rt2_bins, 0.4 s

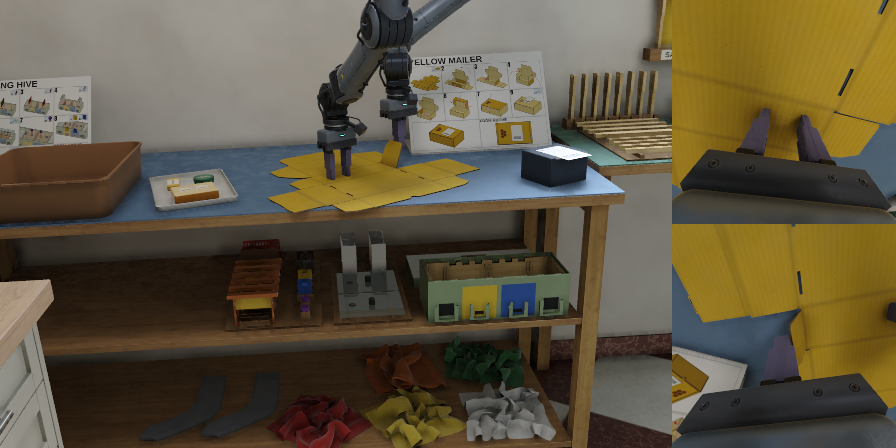R 370 -128 927, -1 0 -100, 27 96 0, 0. L 423 68 875, 0 0 -100, 21 98 0, 40. Base. Camera -826 1375 1392, 65 -67 -34, -73 -68 -5

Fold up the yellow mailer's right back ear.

0 138 162 122 128 128 128 255 128 128 128 128 128 128 147 128 128 128
